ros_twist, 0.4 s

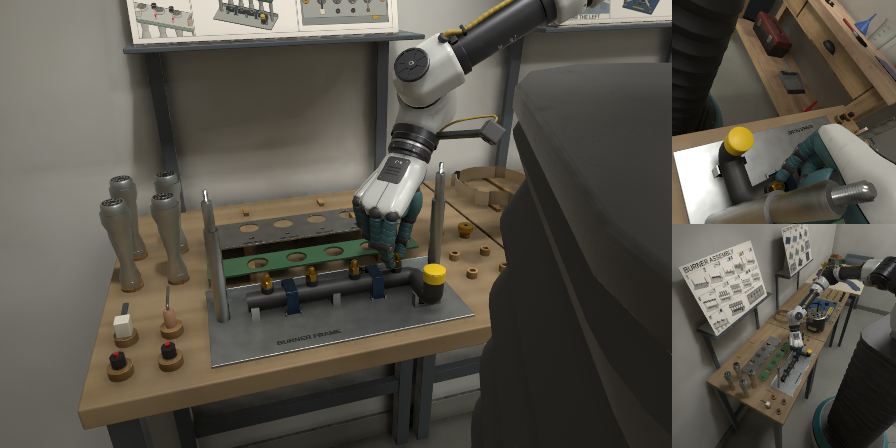R 232 -415 57, 0 0 -100, 41 91 0, 4, tips 13 32 124, 16 59 124, 7 43 66, -9 40 59, -21 40 54. Base. Camera 179 170 393, 20 -88 -44, -98 -22 -2

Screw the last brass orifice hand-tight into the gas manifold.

twist: {linear: {x: -0.005, y: 0.000, z: -0.001}, angular: {x: 0.00, y: -0.01, z: 1.61}}
gripper: {position: 0.004}
thumb: {thumb_x: 0.000, thumb_y: 0.000, thumb_z: 0.000}
index: {index_x: 0.000, index_y: 0.000, index_z: 0.000}
middle: {middle_x: 0.000, middle_y: 0.000, middle_z: 0.000}
ring: {ring_x: 0.000, ring_y: 0.000, ring_z: 0.000}
little: {little_x: 0.000, little_y: 0.000, little_z: 0.000}
cmd_vel: {linear: {x: 0.000, y: 0.000}, angular: {z: 0.000}}
